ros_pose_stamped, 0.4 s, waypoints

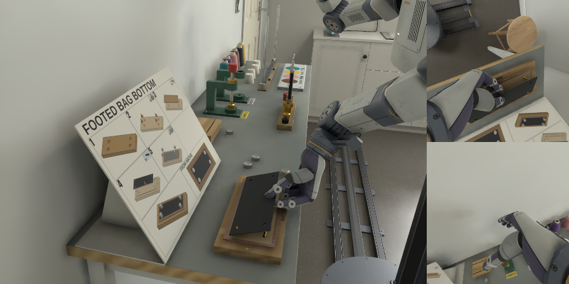R 544 -362 459, 49 66 -57, 75 -65 -11, 96, tips 15 -12 123, 21 106 124, 4 106 125, -13 107 122, -28 104 102. L 483 338 53, 91 28 -29, 34 -15 93, 0, tips 16 -38 125, 24 -54 126, 6 -52 126, -10 -43 56, -22 -42 51. Base. Camera 576 1036 515, 5 -90 -43, -100 -6 2
right_pose: {position: {x: 0.5439, y: -0.3620, z: 0.4587}, orientation: {x: -0.817, y: -0.344, z: -0.399, w: 0.233}}
right_gripper: {position: 0.0960}
right_thumb: {thumb_x: 0.0149, thumb_y: -0.0120, thumb_z: 0.1231}
right_index: {index_x: 0.0211, index_y: 0.1056, index_z: 0.1242}
right_middle: {middle_x: 0.0039, middle_y: 0.1063, middle_z: 0.1253}
right_ring: {ring_x: -0.0126, ring_y: 0.1067, ring_z: 0.1216}
right_little: {little_x: -0.0281, little_y: 0.1044, little_z: 0.1022}
left_pose: {position: {x: 0.4829, y: 0.3383, z: 0.0527}, orientation: {x: 0.551, y: 0.584, z: 0.520, w: 0.293}}
left_gripper: {position: 0.0000}
left_thumb: {thumb_x: 0.0159, thumb_y: -0.0383, thumb_z: 0.1246}
left_index: {index_x: 0.0243, index_y: -0.0536, index_z: 0.1255}
left_middle: {middle_x: 0.0061, middle_y: -0.0516, middle_z: 0.1259}
left_ring: {ring_x: -0.0100, ring_y: -0.0433, ring_z: 0.0557}
left_little: {little_x: -0.0218, little_y: -0.0419, little_z: 0.0506}
base: {forward: 0.0000, left: 0.0000, turn_left: 0.000}

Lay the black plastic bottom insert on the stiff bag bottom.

right_pose: {position: {x: 0.5441, y: -0.3617, z: 0.4588}, orientation: {x: -0.815, y: -0.350, z: -0.396, w: 0.236}}
left_pose: {position: {x: 0.4829, y: 0.3376, z: 0.0524}, orientation: {x: 0.551, y: 0.583, z: 0.520, w: 0.293}}
left_gripper: {position: 0.0071}
left_thumb: {thumb_x: 0.0176, thumb_y: -0.0288, thumb_z: 0.1247}
left_index: {index_x: 0.0243, index_y: -0.0542, index_z: 0.1256}
left_middle: {middle_x: 0.0061, middle_y: -0.0505, middle_z: 0.1258}
left_ring: {ring_x: -0.0101, ring_y: -0.0435, ring_z: 0.0556}
left_little: {little_x: -0.0211, little_y: -0.0411, little_z: 0.0513}
base: {forward: 0.0002, left: 0.0006, turn_left: 0.000}
